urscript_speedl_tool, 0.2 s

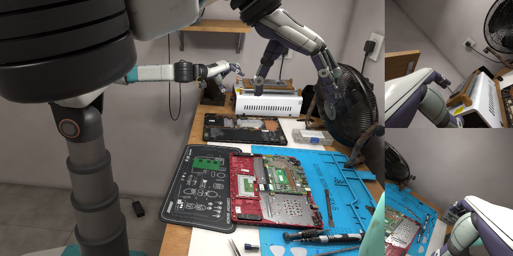R 176 166 464, 7 100 -1, 97 -7 -25, 93, tips 15 -10 122, 21 103 119, 4 105 123, -13 105 119, -28 101 98. L 172 364 1104, 65 69 32, -64 73 -25, 74, tips 15 -3 122, 24 -92 122, 7 -92 122, -9 -32 78, -18 -32 70. Camera 1252, 1 46 89, 100 -2 0

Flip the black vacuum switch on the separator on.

speedl(in_tool([-0.002, -0.002, 0.000, 0.00, 0.00, 0.00]), a=5) # right
rq_move(0) # right
set_thumb([0.000, 0.000, 0.000]) # right
set_index([0.000, 0.000, 0.000]) # right
set_middle([0.000, 0.000, 0.000]) # right
set_ring([0.000, 0.000, 0.000]) # right
set_little([0.000, 0.000, 0.000]) # right
speedl(in_tool([-0.001, 0.062, 0.010, 0.46, 0.34, 0.40]), a=5) # left
rq_move(51) # left
set_thumb([0.000, 0.000, 0.000]) # left
set_index([0.000, 0.000, 0.000]) # left
set_middle([0.000, 0.000, 0.000]) # left
set_ring([0.000, 0.000, 0.000]) # left
set_little([0.000, 0.000, 0.000]) # left
